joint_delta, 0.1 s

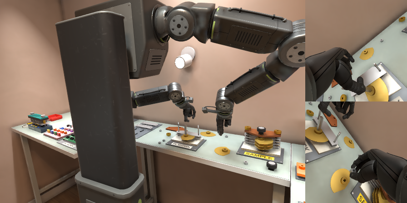R joints 21 76 -78 123 -5 -41 82, 336 -277 93, 0 0 -100, 98 19 0, 7, tips 13 30 104, 20 51 105, 6 49 105, -8 36 48, -18 35 43. L joints 24 3 -69 94 -7 -77 64, 407 -116 112, -1 -9 -100, -99 17 -1, 30, tips 13 -10 91, 13 -69 91, 5 -37 61, -8 -33 53, -18 -33 48. Torso joints 882. Base. Camera -497 -403 425, 85 48 -20, 47 -88 -8

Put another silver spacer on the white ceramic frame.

R570397509522606385395493t500507498i499496499m500496498r500500500l500500500 L529607516579606557386499t499500500i500500500m500500501r500499502l501500502 B500500500
